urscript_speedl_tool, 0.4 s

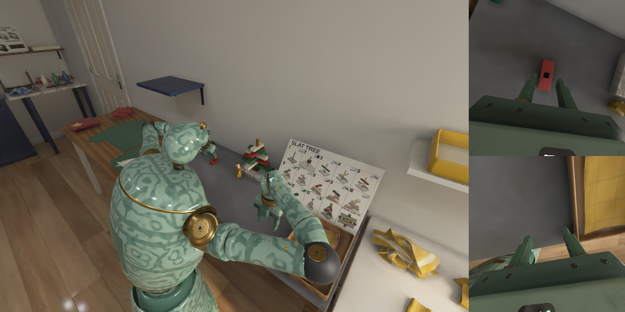R 124 687 564, 0 100 0, 75 0 -66, 59. L -147 729 1119, 25 87 42, 86 0 -51, 38. Base. Camera 789, -1 55 84, 100 1 0

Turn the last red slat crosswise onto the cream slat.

speedl(in_tool([0.000, 0.000, 0.000, 0.00, 0.00, 0.00]), a=5) # right
rq_move(118) # right
speedl(in_tool([0.003, 0.001, 0.009, 0.00, 0.00, 0.00]), a=5) # left
rq_move(166) # left
set_base([0.000, 0.000, 0.000])
